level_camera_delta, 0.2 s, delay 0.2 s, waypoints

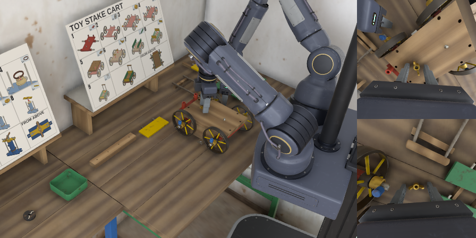R 251 1149 1513, 0 100 0, 19 0 98, 56. L 156 1063 1367, -1 100 0, 16 0 -99, 38. Base. Camera 1967, 4 64 77, 100 -6 0

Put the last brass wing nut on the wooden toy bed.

R500505500500502500460 L500500500500500500500 B500500500
